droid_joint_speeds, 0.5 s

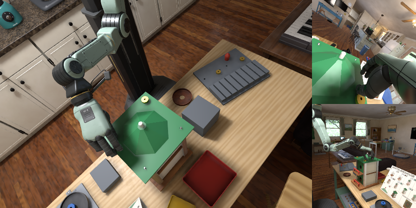R joints 66 21 91 30 -70 -36, 452 -540 350, 22 -12 -97, 84 -48 25, 35, tips 23 29 149, 31 84 150, 8 84 150, -13 48 79. Torso joints 826. Base. Camera 770 -559 915, -43 31 -85, 78 60 -18

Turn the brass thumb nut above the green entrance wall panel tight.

[0.11, 0.00, -0.01, 0.08, -0.04, -0.10, 0.69, -0.005, -0.005, 0.000, 0.000, 0.000, 0.000, 0.000, 0.000, 0.000, 0.000, 0.000, 0.000, 0.000, 0.000, 0.000, 0.000]
